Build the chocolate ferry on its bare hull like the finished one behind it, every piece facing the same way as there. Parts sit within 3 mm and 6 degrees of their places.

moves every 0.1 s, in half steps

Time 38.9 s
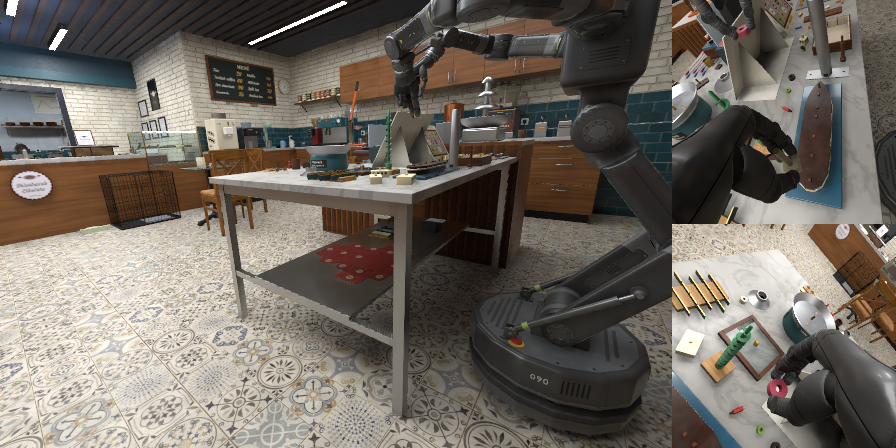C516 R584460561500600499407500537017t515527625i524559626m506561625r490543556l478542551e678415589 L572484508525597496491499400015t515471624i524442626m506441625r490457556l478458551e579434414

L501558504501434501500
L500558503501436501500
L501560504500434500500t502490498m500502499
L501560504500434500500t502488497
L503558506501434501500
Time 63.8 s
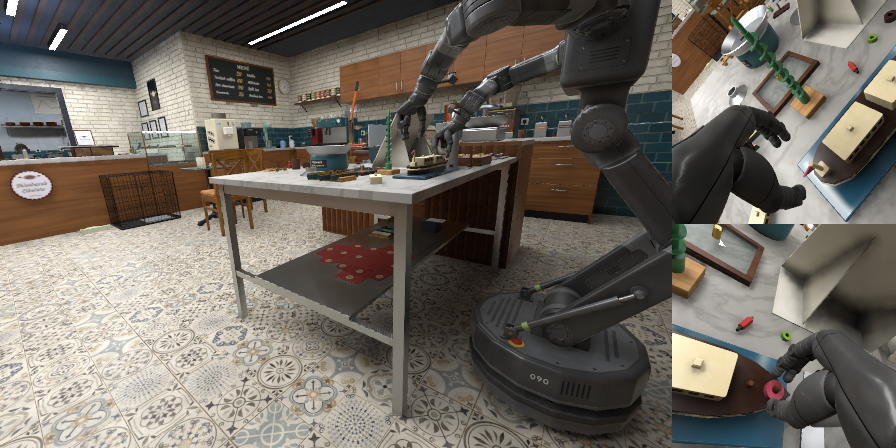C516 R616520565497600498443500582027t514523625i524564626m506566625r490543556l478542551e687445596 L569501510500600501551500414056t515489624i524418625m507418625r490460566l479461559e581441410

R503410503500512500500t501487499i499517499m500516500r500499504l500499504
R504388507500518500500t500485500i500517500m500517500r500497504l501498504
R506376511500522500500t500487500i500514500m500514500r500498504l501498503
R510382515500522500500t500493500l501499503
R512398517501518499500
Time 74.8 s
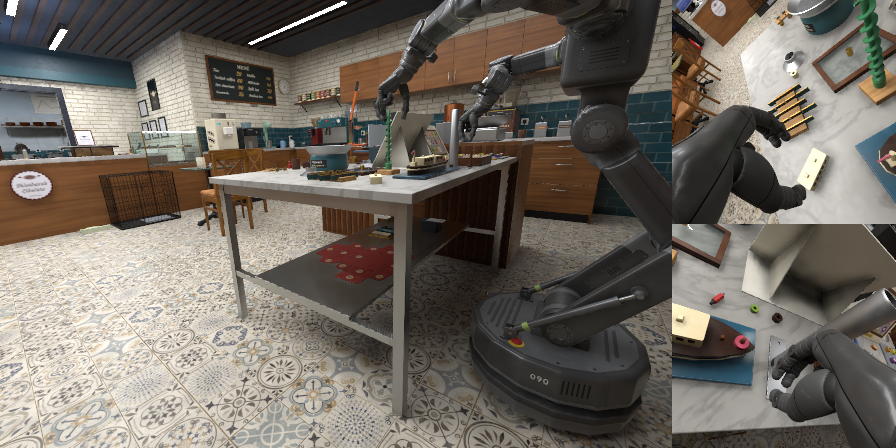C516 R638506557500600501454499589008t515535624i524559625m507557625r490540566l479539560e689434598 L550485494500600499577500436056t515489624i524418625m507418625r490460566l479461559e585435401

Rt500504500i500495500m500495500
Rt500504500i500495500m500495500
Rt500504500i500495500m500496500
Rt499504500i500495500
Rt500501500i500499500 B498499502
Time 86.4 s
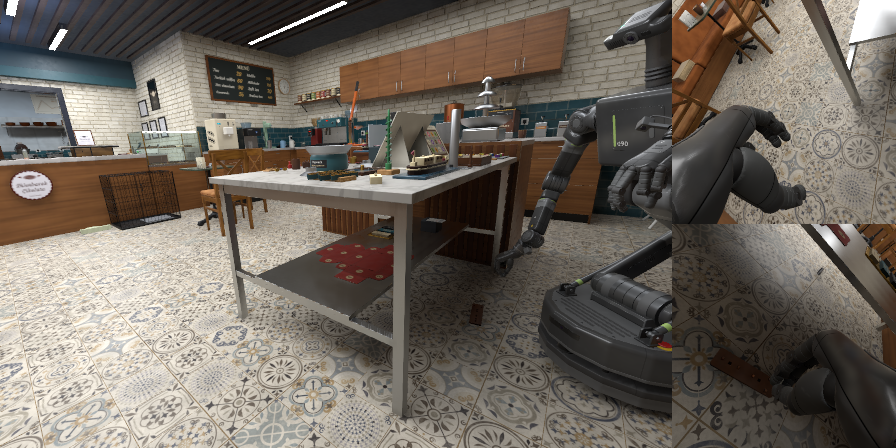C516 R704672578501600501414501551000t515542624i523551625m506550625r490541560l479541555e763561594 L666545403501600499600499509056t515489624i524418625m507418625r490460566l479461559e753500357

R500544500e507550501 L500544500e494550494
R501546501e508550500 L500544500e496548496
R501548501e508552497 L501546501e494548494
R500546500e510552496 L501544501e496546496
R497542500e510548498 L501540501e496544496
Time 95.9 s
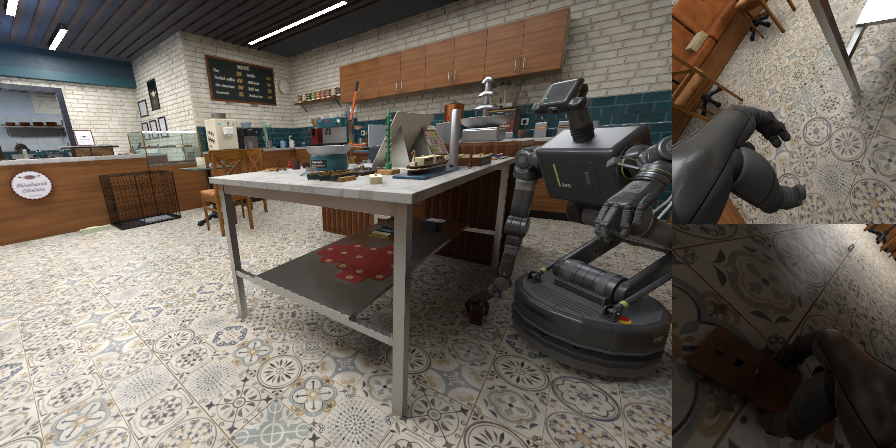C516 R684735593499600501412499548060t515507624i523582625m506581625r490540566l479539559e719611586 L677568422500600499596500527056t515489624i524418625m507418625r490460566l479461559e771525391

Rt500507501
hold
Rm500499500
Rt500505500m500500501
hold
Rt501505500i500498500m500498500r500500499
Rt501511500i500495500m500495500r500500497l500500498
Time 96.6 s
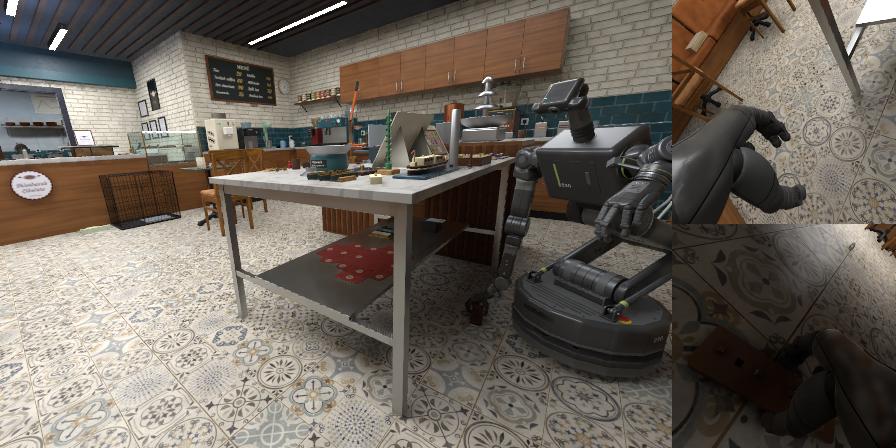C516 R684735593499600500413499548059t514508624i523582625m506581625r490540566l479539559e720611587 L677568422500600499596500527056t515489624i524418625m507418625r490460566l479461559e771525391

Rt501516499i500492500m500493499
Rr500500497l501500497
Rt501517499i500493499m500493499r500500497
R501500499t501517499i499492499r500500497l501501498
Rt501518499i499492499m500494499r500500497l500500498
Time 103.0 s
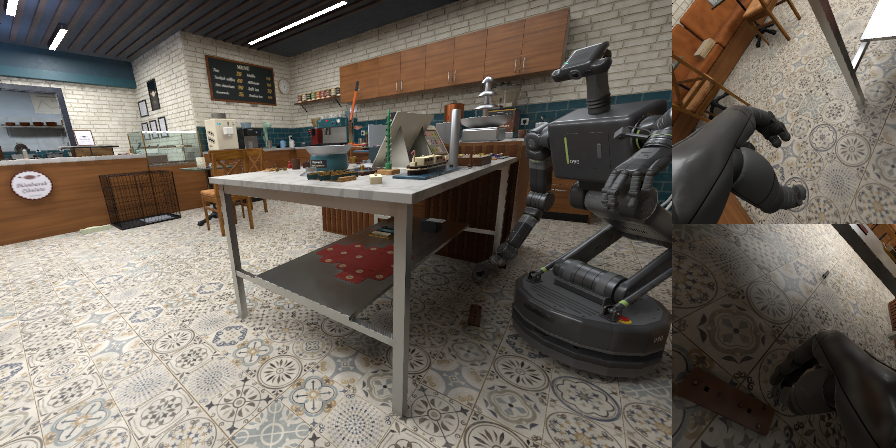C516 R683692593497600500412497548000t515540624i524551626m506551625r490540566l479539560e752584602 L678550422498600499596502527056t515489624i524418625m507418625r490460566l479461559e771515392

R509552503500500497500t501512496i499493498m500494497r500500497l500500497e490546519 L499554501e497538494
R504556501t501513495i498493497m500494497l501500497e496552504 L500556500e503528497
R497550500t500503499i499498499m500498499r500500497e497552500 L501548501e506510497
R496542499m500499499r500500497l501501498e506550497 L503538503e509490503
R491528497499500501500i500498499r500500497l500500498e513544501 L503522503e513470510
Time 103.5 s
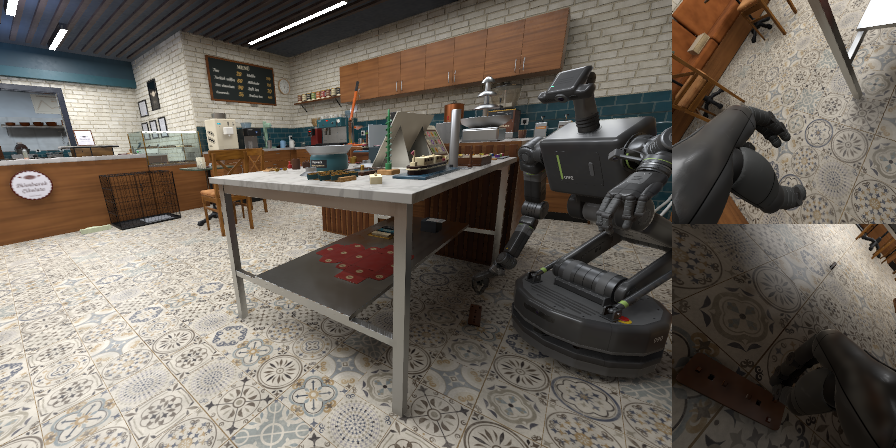C516 R684705593499600501412499548000t515542624i523550625m507550625r490540562l479540556e751596604 L677563422499600499596501527056t515489624i524418625m507418625r490460566l479461559e771520391

R490512496499500504500r500501498l500501498e513530504 L504504504500500503500e514462514
R490498499 L503492503e513472510
Le507488504
hold
Rl500500501
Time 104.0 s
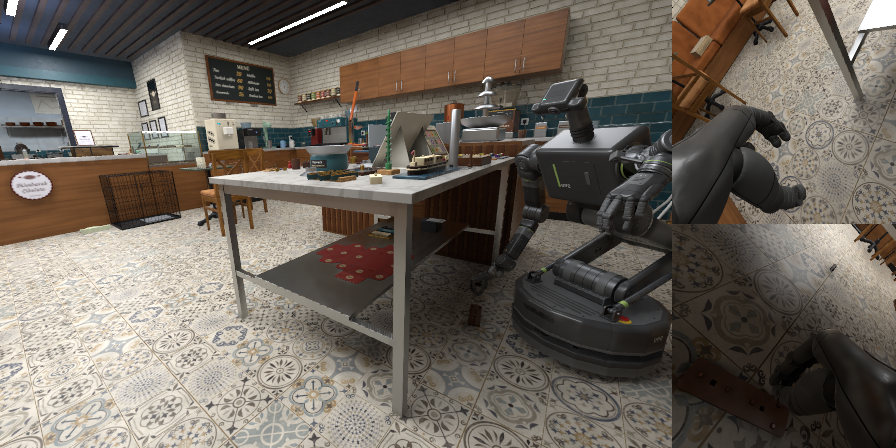C516 R683706592497600500412497548000t515542624i524550625m507550625r490541560l479541554e752600605 L678563422498600499596502527056t515489624i524418625m507418625r490460566l479461559e774514393

hold
R499504499t500502500i499499500m499500500
R497514497499500499500t500490501i501511502m501512502r500500502l500500501
R496530496500498497500t500472502i502527502m501529502r500499503l500500502
R494552494499498496500t500464500i500535500m500531501r500498503e456524482
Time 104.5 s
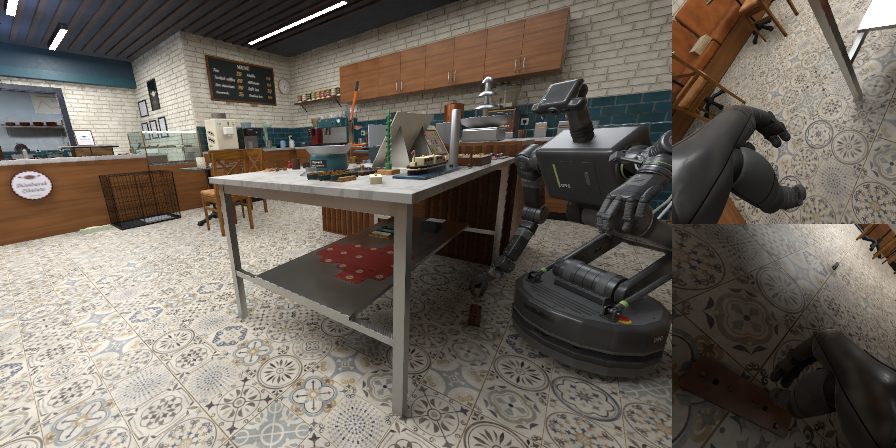C516 R682709592498600500412498548016t515531625i525562627m507563627r490541562l479540556e750601603 L678564422498600499596502527056t515489624i524418625m507418625r490460566l479461559e773515393

R494568492499498496500t500472499i499524499m499527499r500499503l500500502e436528483
R494572497i498515498e432530476
R499564501l500500501e439526468
R500546500i500504499r500501502l500499502
R500528500
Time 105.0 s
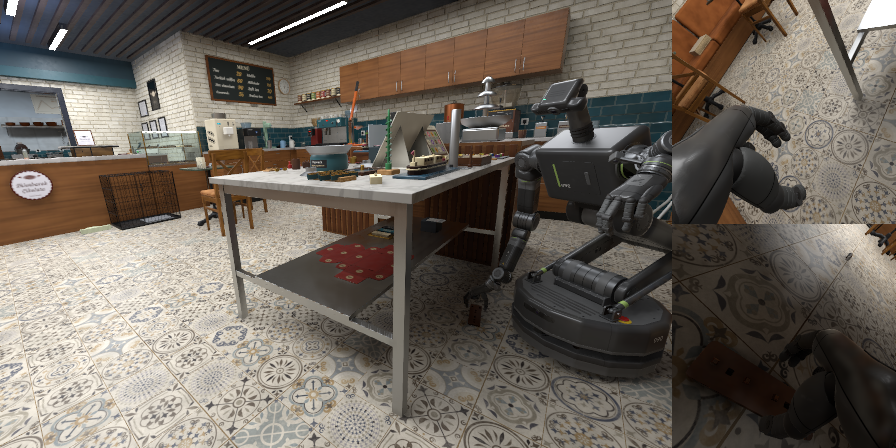C516 R681725591500600500412500547072t515503624i523590626m506590626r491540565l478540558e736608597 L678564422498600499596502527056t515489624i524418625m507418625r490460566l479461559e773515393

R501514499
hold
hold
hold
R501500501
R501504501501500499500
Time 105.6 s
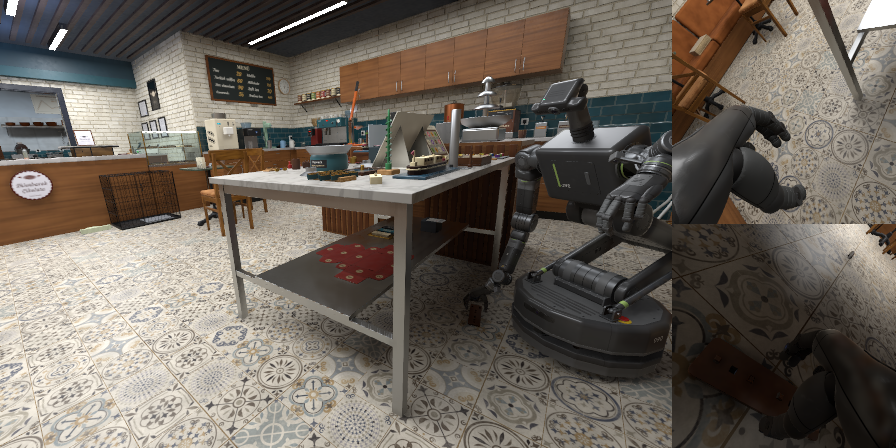C516 R681727591500600500412500547072t515503624i524590625m506590626r491540566l478539560e734609595 L678564422498600499596502527056t515489624i524418625m507418625r490460566l479461559e773515393

R503510503
R501512501
R503512503501500501500
R503510500
R500510500
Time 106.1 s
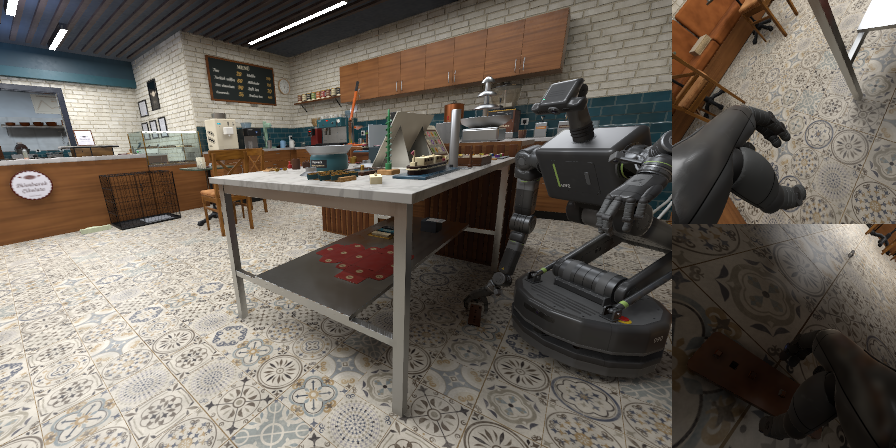C516 R682730591500600501412499547072t515503624i524590625m506590626r491540566l478539560e730610593 L678564422498600499596502527056t515489624i524418625m507418625r490460566l479461559e773515393

R500512500 L501496501
R500512500
R500512500
R501510499
R500512500
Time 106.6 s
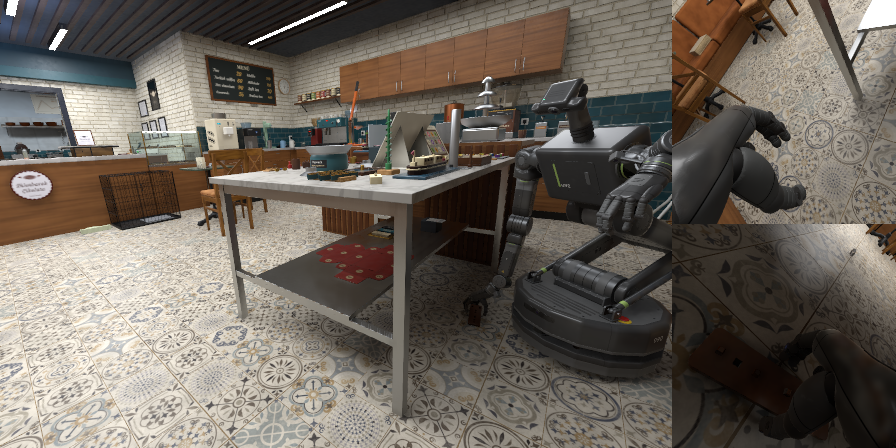C516 R682733591500600501412499547072t515503624i524590625m506590626r491540566l478539560e724611590 L678564422498600499596502527056t515489624i524418625m507418625r490460566l479461559e773515393

R500512500
R499510501
R501506501
hold
Rm500501500
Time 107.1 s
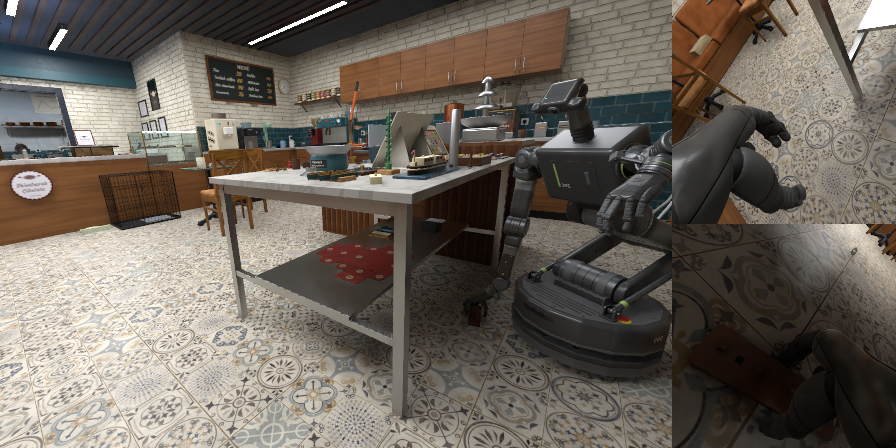C516 R682735591499600501412499547072t515503624i524590625m506590625r491540566l478539560e718611585 L678564422498600499596502527056t515489624i524418625m507418625r490460566l479461559e773514393

hold
R500498500
hold
hold
Rm500501500
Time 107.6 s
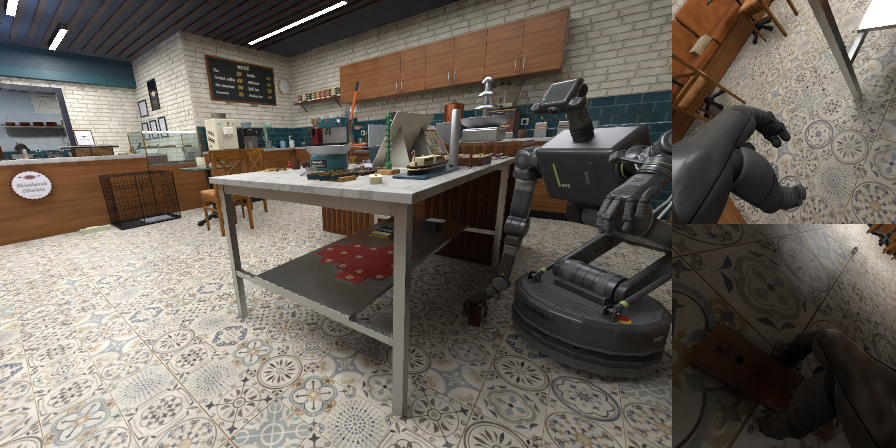C516 R682735591500600501412499547072t515503624i524590625m506591625r491540566l478539560e719611586 L678564422498600499596502527056t515489624i524418625m507418625r490460566l479461559e773515393

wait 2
Rt500501500i500499500m500499500
Rt500505500i500494500m500495500
hold
Rt500505500i500494500m500495500
Rt500505500i500495500m500495500
Rt500505500i500495500m500495500
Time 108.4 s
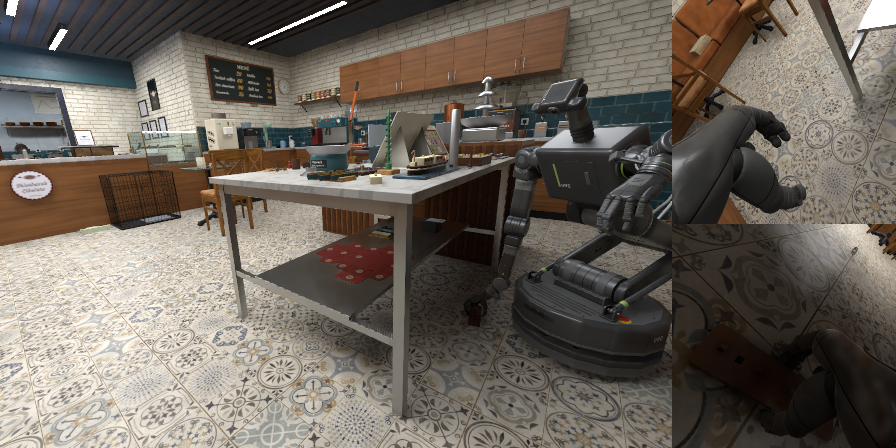C516 R682735591500600501412499547060t515509624i524583625m506584625r491540566l478539560e719611586 L678564422498600499596502527056t515489624i524418625m507418625r490460566l479461559e773515393

R501500499t500505500i500501500m500495500
Ri500502500m500495500
Rt500501500i500499500m500499500
Rt500506500i500495500m500497499r500500499l501500499
Rt500510500i499493500m500495499r500500497l501500497
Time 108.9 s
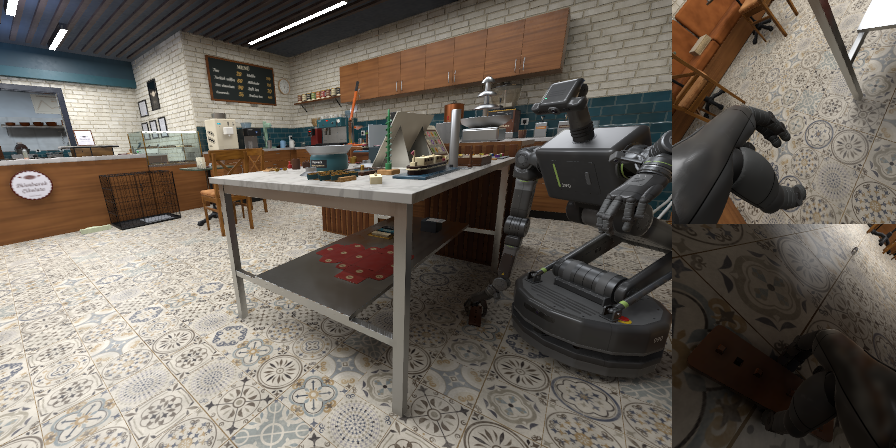C516 R682735591500600501412499547056t515510624i524581625m506581625r491540566l479539559e719611586 L678564422498600499596502527056t515489624i524418625m507418625r490460566l479461559e773515393

Rt501512499m500494499
Rr500500497l500500497
Rt502513499i500494499r499500497l500500498
Rt501513499m500494499l500500498
Rr500500497l501501498
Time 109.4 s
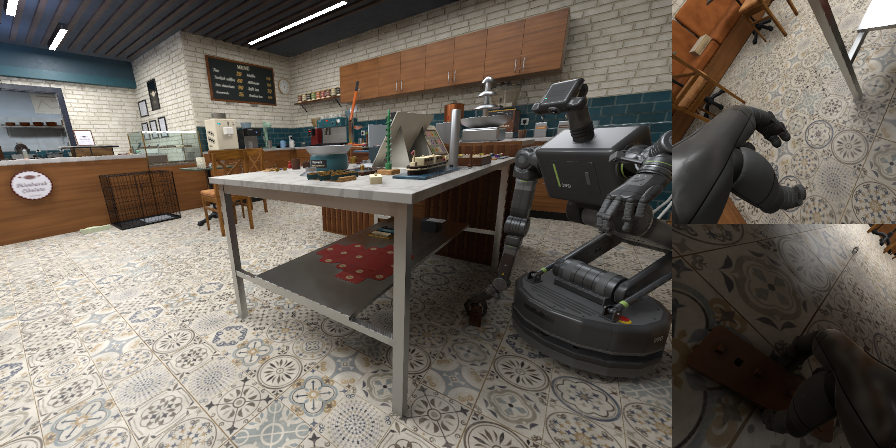C516 R682735591500600501412500547054t515511624i524580625m506580625r490540561l479540555e719611586 L678564422498600499596502527056t515489624i524418625m507418625r490460566l479461559e773515393

hold
Rt501513499r500501497l500501498
hold
hold
Rr500501498l500501498
hold
hold
Rr499501499
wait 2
R500498500
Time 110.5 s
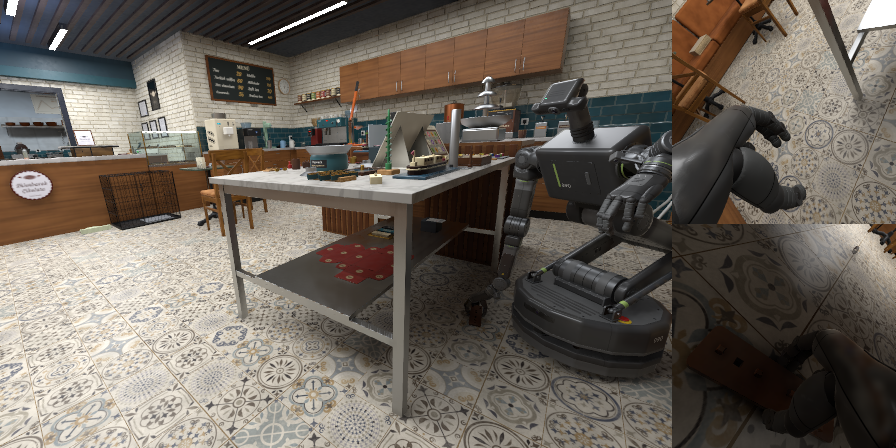C516 R682735591500600501412500547054t515511624i524579625m506580625r490542556l478542551e719611586 L678564422498600499596502527056t515489624i524418625m507418625r490460566l479461559e773515393

R500496500
R500494500
R500492500
R500488500
R501486501
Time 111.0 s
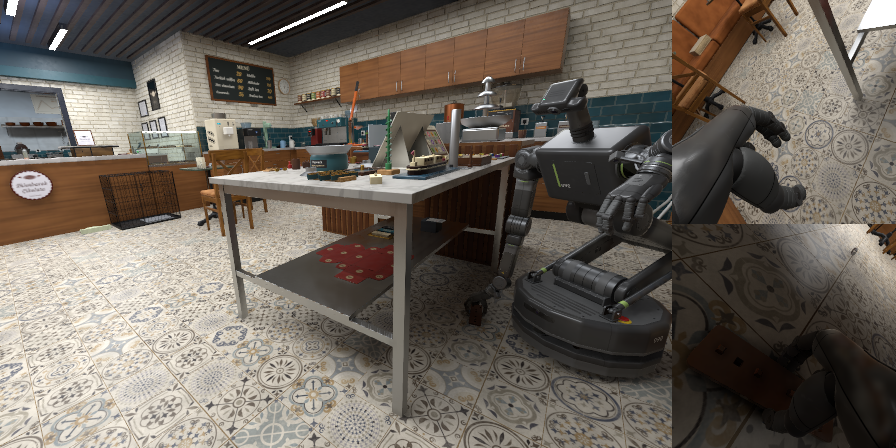C516 R682733591500600501412499547053t515511624i524580625m506580625r490542556l478542551e722611588 L678564422498600499596502527056t515489624i524418625m507418625r490460566l479461559e773514393

R501486501
R500486500
R500490500
hold
hold
hold
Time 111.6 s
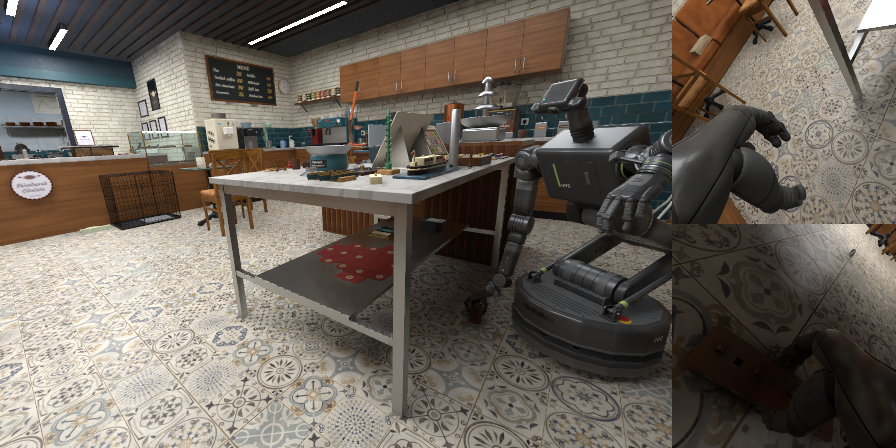C516 R682731591500600501412499547053t515511624i524580625m506580625r490542556l478542551e727610592 L678564422498600499596502527056t515489624i524418625m507418625r490460566l479461559e773515393

R500496500
R500492500
R500488500
R500486500
R500486500t502513499i499494500r500501500
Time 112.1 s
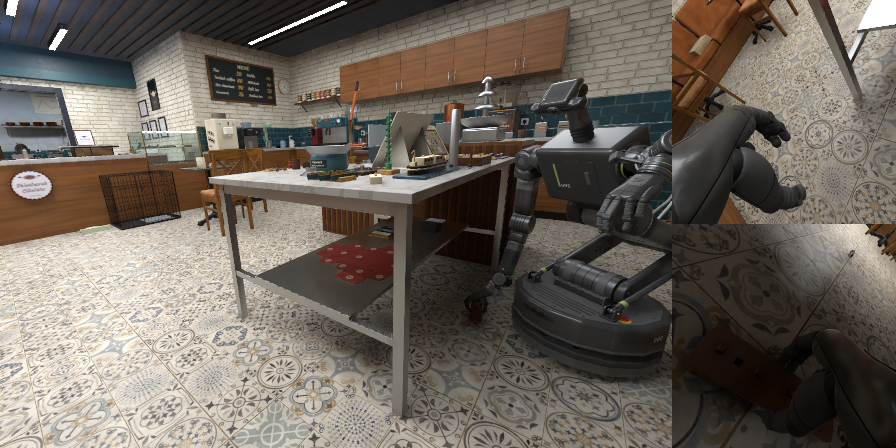C516 R682729591500600501412499547053t515511624i524580625m506580625r490542556l478542551e730610593 L678564422498600499596502527056t515489624i524418625m507418625r490460566l479461559e773515393

R501486501
R500484500
R499482501
R500482500
R500484500
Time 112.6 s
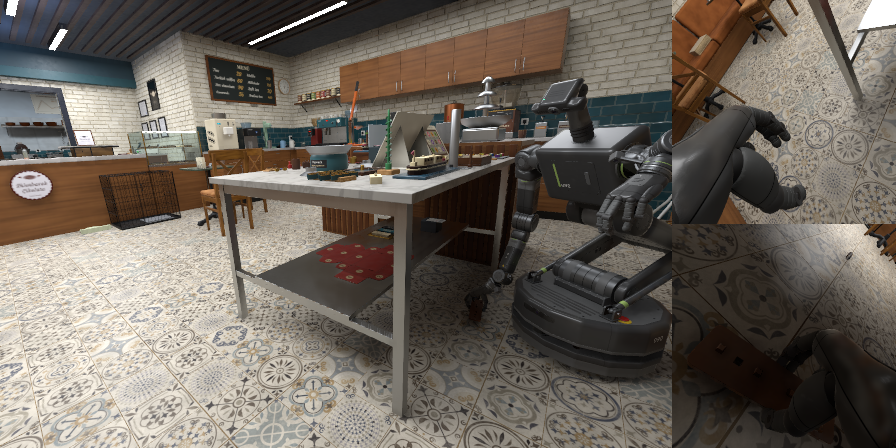C516 R682726591500600501412499547053t516512624i524580625m506580625r490543556l478542551e735608596 L678564422498600499596502527056t515489624i524418625m507418625r490460566l479461559e773515393

R501486499
R500488500
hold
R500496500
hold
Rt500513499
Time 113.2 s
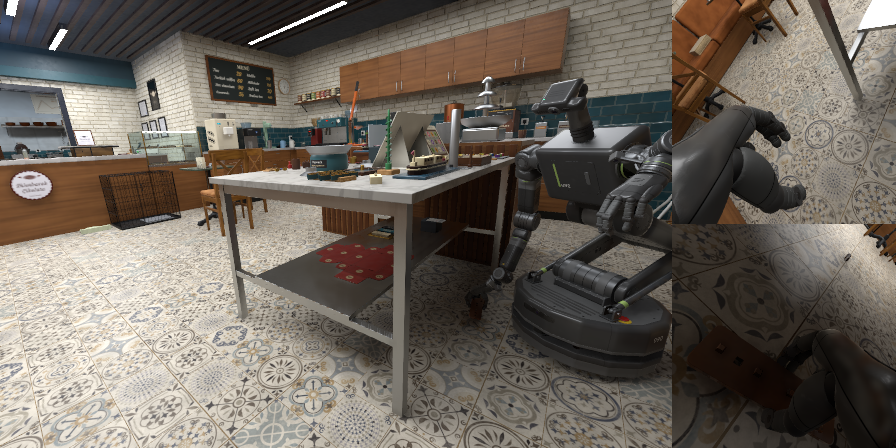C516 R682724591500600501412499547053t516512624i524580625m506580625r490543556l478542551e737607597 L678564422498600499596502527056t515489624i524418625m507418625r490460566l479461559e773515393

hold
R497492500 L501490501
R491478497499500501500e497482497 L503474503499500501500e503494497
R489460497e491462492 L504454501e501494493
R489444497499500504500e490446490 L506438500499500504500e498504490
R497438500e500442494 L504436501e487532490
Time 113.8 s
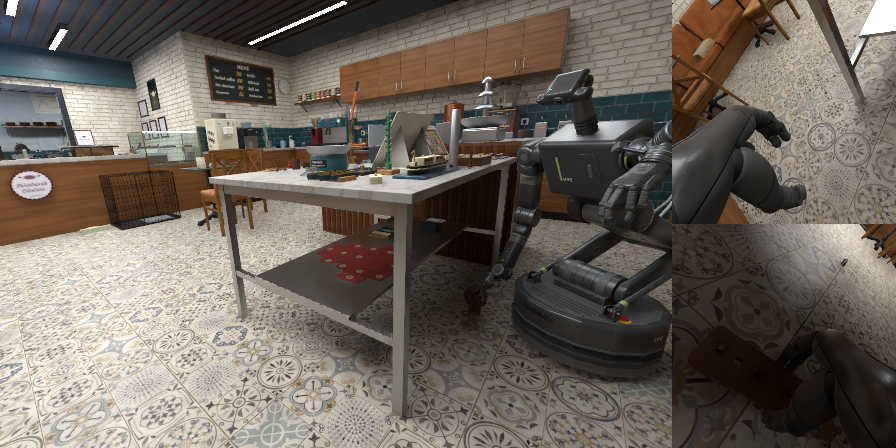C516 R679717591498600500412498547053t516512624i524580625m506580625r490543556l478542551e737601596 L678555422496600498596504527056t515489624i524418625m507418625r490460566l479461559e774513392

R500444500e500444494 L501444501e480540495
R503452500e494446492 L501452501e482528502
R503456500e489448489 L500456500e487506504
R504456501t499513498i500494499e487448487 L500456503e490490507
R504458501500500497500e484448487 L500460503e493482507
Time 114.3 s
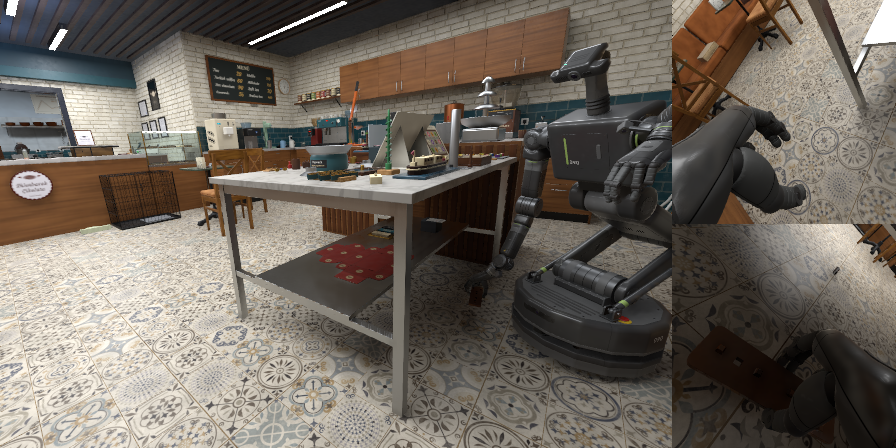C516 R679704591498600500412498547053t515512624i524580625m506580625r490543556l478542551e736587594 L678543422496600499596504527056t515489624i524418625m507418625r490460566l479461559e770517392

R509460503e483448486 L500464503500500497500e494478509
R509468503500500497500e463448475 L500472500e499474510
R511484503e450458468 L499486501500500497500e500478508
R507496504e460480475 L499500501e501492504
Re487498490
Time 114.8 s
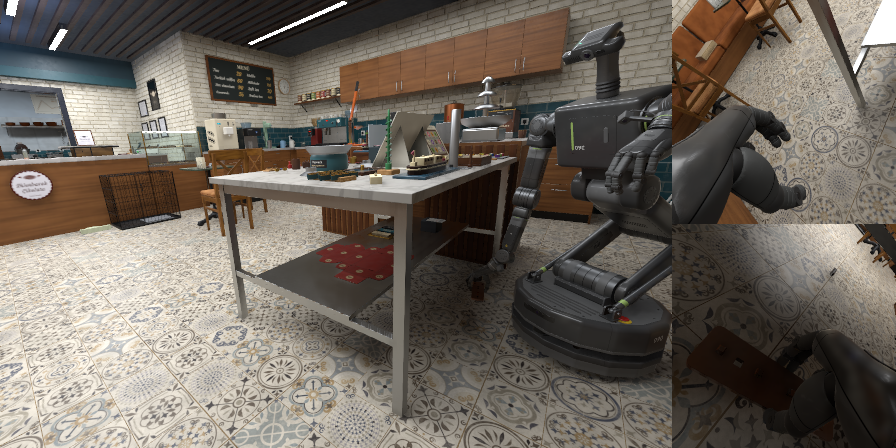C516 R682698591499600501412499547053t514512624i524580625m506580625r490543556l478542551e727577588 L678539422498600499596502527056t515489624i524418625m507418625r490460566l479461559e770513394

Rt501512499
hold
hold
hold
hold
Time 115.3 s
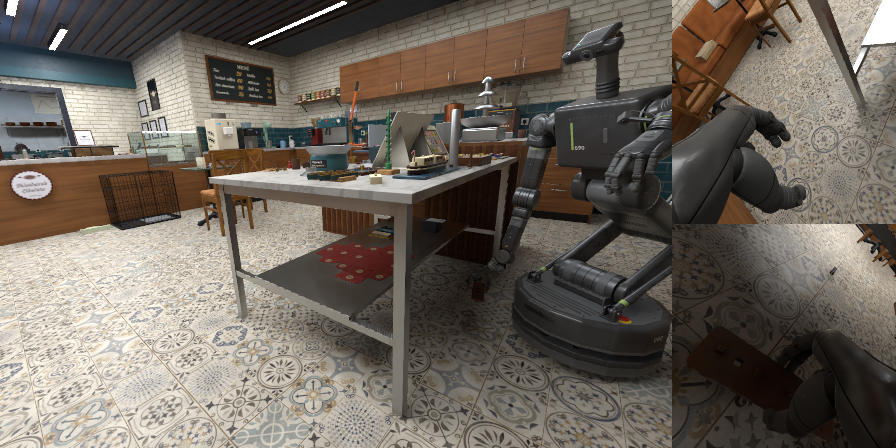C516 R682698591499600501412499547053t515512624i524580625m506580625r490543556l478542551e727577588 L678539422498600499596502527056t515489624i524418625m507418625r490460566l479461559e770513394

Re493498510
hold
Rt502513499e486498514
hold
Re485498510
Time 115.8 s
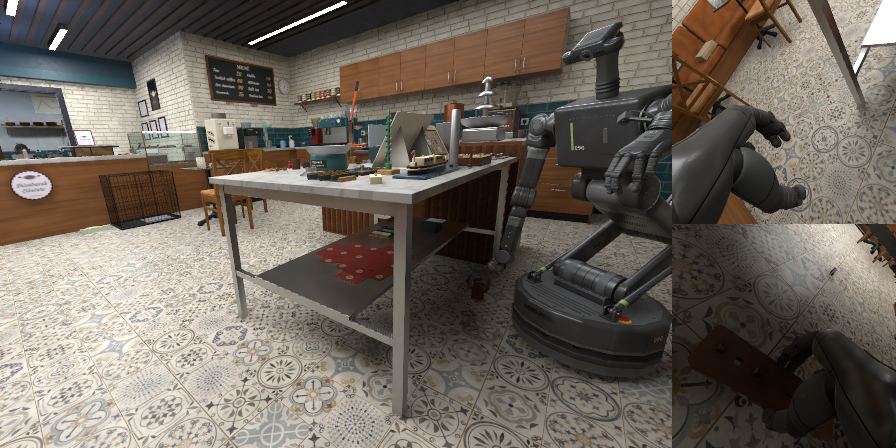C516 R682698591499600501412499547053t516512624i524580625m506580625r490543556l478542551e725577590 L678539422498600499596502527056t515489624i524418625m507418625r490460566l479461559e770513394

hold
R499498501e483498509
Re483498506
hold
Re485498504
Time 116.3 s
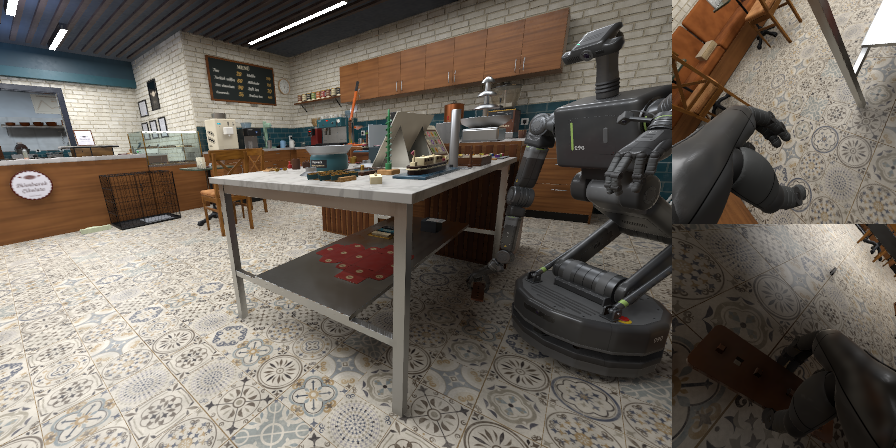C516 R682698591499600501412499547053t516512624i524580625m506580625r490543556l478542551e722576592 L678538422498600499596502527056t515489624i524418625m507418625r490460566l479461559e770513394

hold
Re480498503
hold
Re482496499
hold
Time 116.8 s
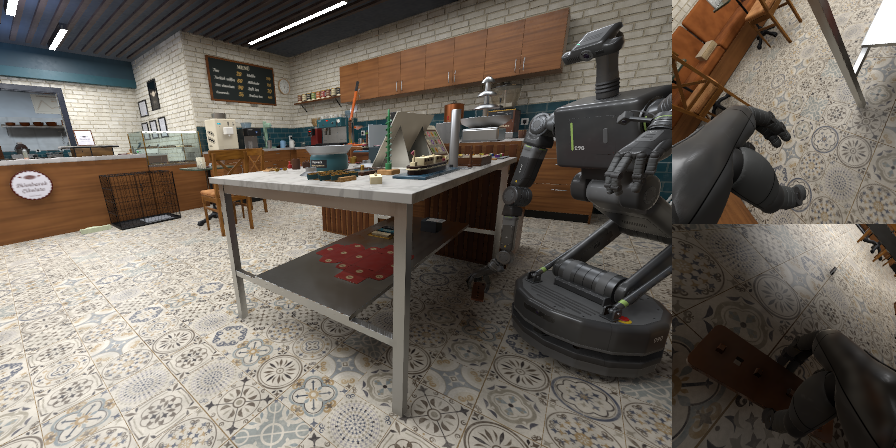C516 R682698591499600500412499547053t516512624i524580625m506580625r490543556l478542551e718576592 L678538422498600499596502527056t515489624i524418625m507418625r490460566l479461559e770513394

Re482496496
R503496500
R499482496e468488539
R501464493
R503444489
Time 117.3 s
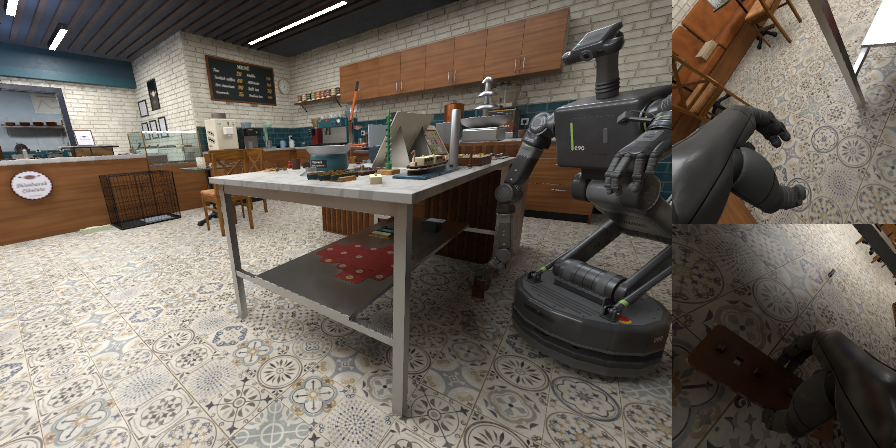C516 R682694590499600501412499547053t516512624i524580625m506580625r490543556l478542551e712573598 L678539422498600499596502527056t515489624i524418625m507418625r490460566l479461559e770513394

R504428484
R503412477499502499500
R504398473499502499500e464452577
R505394472e467452566
R505390472e471454558
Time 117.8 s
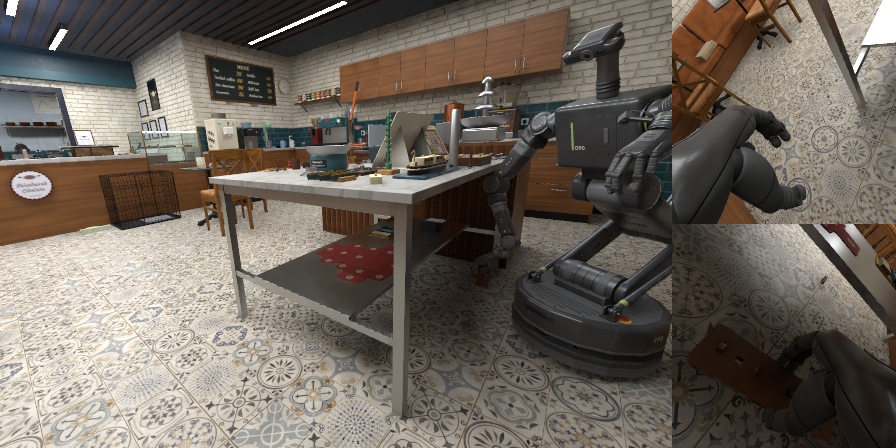C516 R683678587500600501412499548053t516512624i524580625m507580625r490543556l478542551e704564615 L678538422498600499596502527056t515489624i524418625m507418625r490460566l479461559e770513394

R500496500500500500500
R504496496
hold
hold
Rt499512499
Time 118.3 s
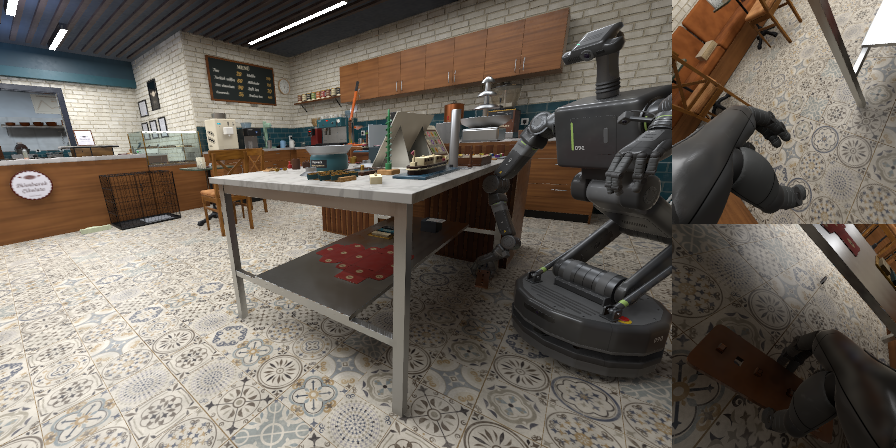C516 R683678586500600501412499548053t516512624i524580625m507580625r490543556l478542551e704564615 L678538422498600499596502527056t515489624i524418625m507418625r490460566l479461559e770513394

R504500499
R508504494
R513508490
R511506489
R506502494
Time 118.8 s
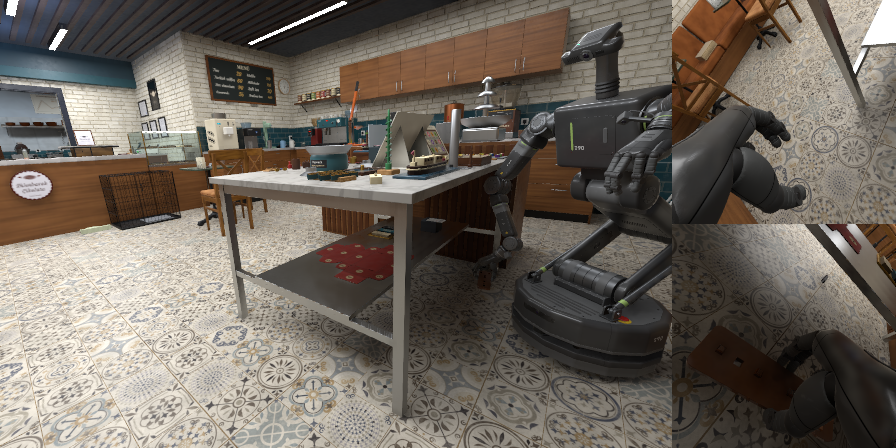C516 R685679584500600501412499548053t515512624i524580625m507580625r490543556l478542551e705566614 L678538422498600499596502527056t515489624i524418625m507418625r490460566l479461559e770513395

hold
hold
Rt501513499
B499501497
B494507486
B487515470
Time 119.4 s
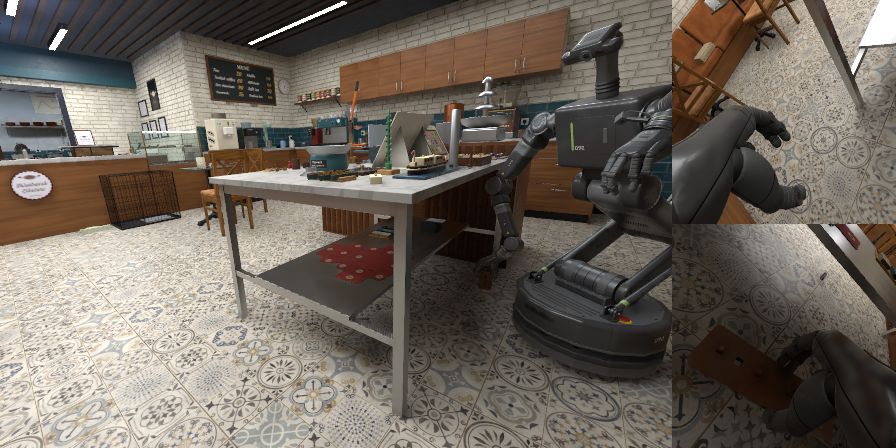C516 R688679585500600501414500550053t515512624i524580625m507580625r490543556l478542551e708566614 L676538423498600499597502525056t515489624i524418625m507418625r490460566l479461559e769513394

B480524452
B475530440
B472534433
B471535433
B474532438
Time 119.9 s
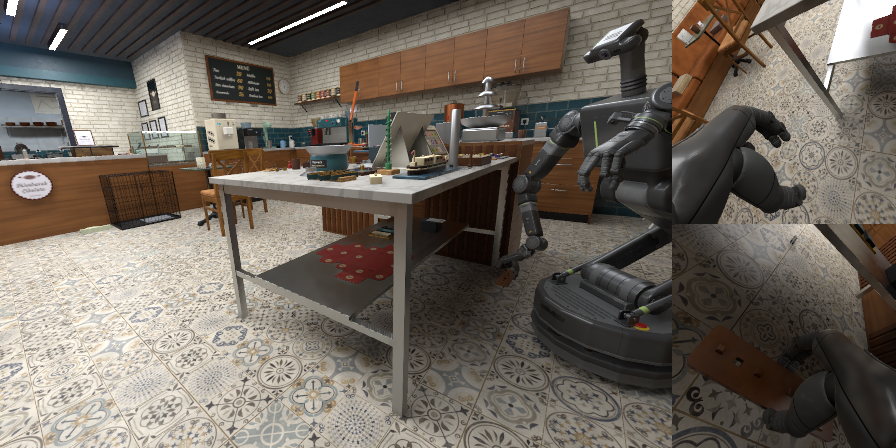C516 R719679589500600501427499568053t515512624i524580625m507580625r490543556l478542551e742566613 L671538434498600499600502502056t515489624i524418625m507418625r490460566l479461559e755513385

B479526449
B485518463
B492509481
Rt502513499m499494499
hold
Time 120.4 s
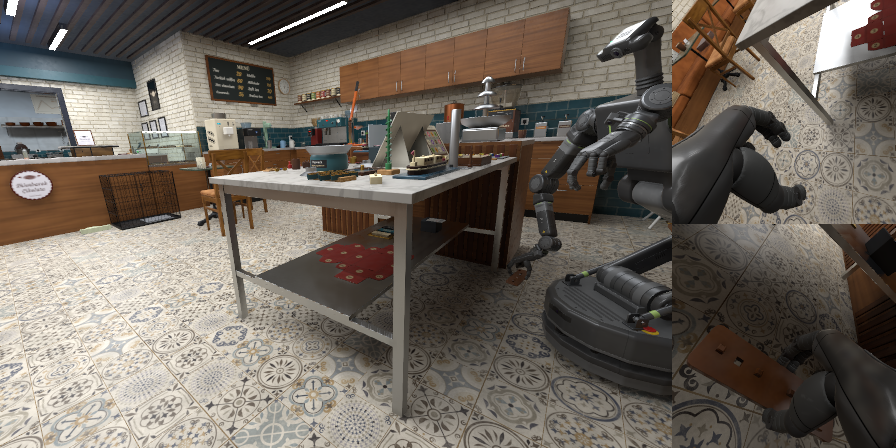C516 R731679589500600501433499575053t516512624i524580625m506580625r490543556l478542551e760566610 L670538438498600500600502493056t515489624i524418625m507418625r490460566l479461559e747513382

hold
hold
hold
hold
hold
hold
